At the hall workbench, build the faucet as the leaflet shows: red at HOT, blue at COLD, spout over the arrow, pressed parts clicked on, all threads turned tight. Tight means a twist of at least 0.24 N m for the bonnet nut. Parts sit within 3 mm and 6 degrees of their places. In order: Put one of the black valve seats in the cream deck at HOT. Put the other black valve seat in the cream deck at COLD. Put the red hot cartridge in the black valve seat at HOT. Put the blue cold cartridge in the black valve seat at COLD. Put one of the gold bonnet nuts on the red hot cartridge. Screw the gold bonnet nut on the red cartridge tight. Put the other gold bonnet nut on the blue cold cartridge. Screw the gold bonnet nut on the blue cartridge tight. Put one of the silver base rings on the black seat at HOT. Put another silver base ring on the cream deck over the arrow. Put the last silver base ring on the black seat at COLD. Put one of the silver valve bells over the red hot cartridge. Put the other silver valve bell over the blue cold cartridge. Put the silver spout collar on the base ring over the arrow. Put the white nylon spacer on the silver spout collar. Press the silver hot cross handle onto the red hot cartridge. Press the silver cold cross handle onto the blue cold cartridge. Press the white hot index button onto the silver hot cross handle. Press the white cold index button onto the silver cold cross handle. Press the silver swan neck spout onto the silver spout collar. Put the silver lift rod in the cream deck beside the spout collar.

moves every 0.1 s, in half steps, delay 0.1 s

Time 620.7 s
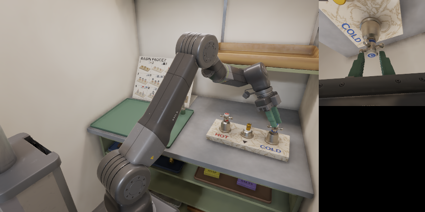C528 R616624424533585459577500564031e526536404

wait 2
R489480502502496499500
R475462505503490501500
R440462515505472504500
R406474526507456510500
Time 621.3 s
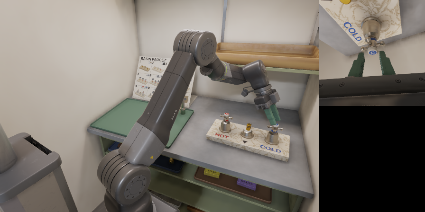C528 R613619425535586463573500569031e519529401

R383478535508446512500
R379482540508442512509
R380484548507442514500
R385486555504442517500
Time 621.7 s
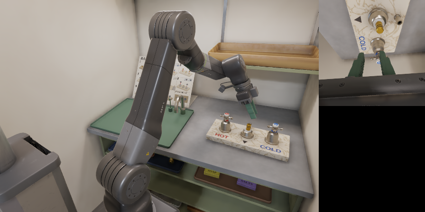C528 R588615433539590483539500592031e501516392

R390488566503442515500
R391490575501442516500
R394490583500442517500
R399490586500442517500
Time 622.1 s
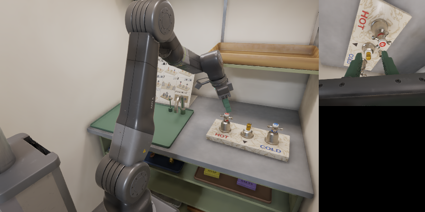C528 R564612449532595501496501600040e490512390

R403490591497444517500
R406492596496444515500
R411494600495444513500
R418496603493446515500
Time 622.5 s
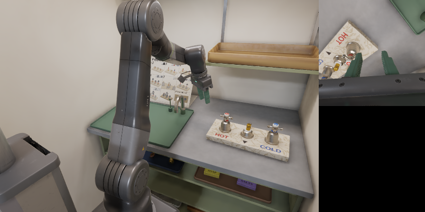C528 R544611469519598509454501589040e485514396

R423498607492446513500
R430498609491448511500
R436498608491452508500
R443498597493456507500
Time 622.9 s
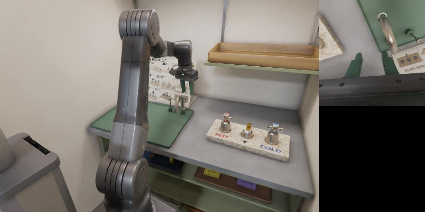C528 R528610493507599507423501564040e484523412

R456498574495466506500
R471498549496478505500
R486498522498488501500
R496498505500496500500
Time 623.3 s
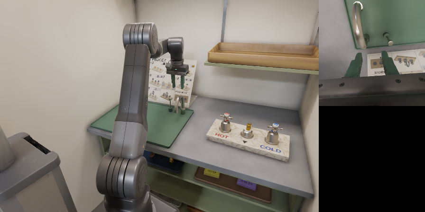C528 R519610508502600504411500545040e483530422

hold
hold
hold
hold
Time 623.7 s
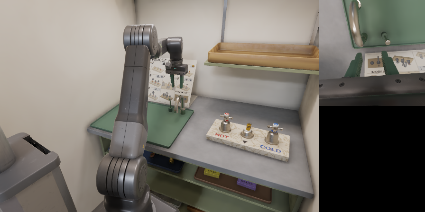C528 R519610508502600504411500545040e483530422

R502498496
R504498495
hold
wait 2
R516504489
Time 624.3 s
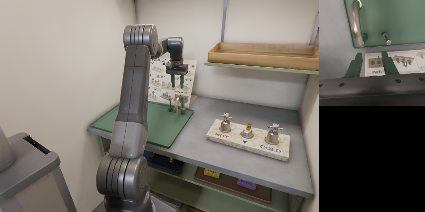C528 R520610508502600504411500545040e483530422

R534516482
R535546481
R524576486
R512582492
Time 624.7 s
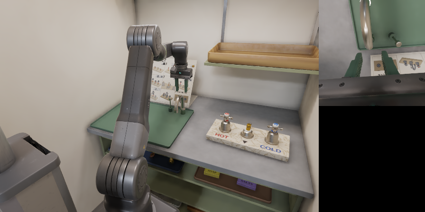C528 R526620504502600504411500545040e486531423

R504574495
R501556497
R501536497
R501516497
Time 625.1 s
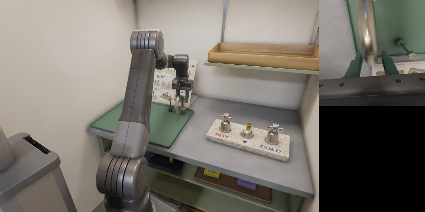C528 R527633504502600504411500545040e488535427

R499504496
hold
R499498498500500500468
hold
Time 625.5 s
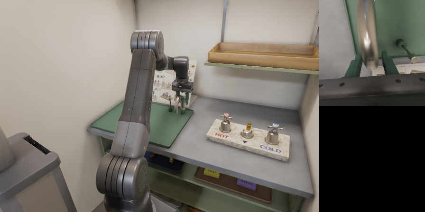C528 R526634504502600504411500545040e488535427

hold
hold
hold
hold
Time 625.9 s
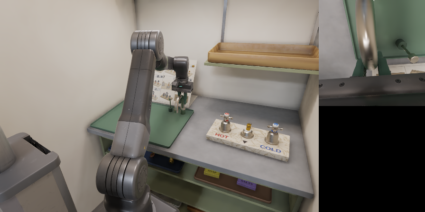C528 R526634504502600504411500545020e488535427

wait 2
R501476497
R501452497
R500424490
R501408480
R502406457
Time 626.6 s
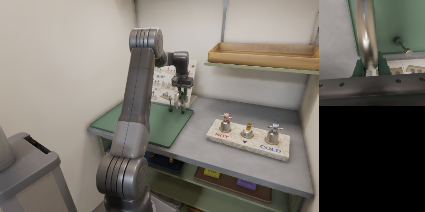C528 R526623503502600504411500545020e486530421

R502416436
R504426422
R510434416498502501500
R526446414
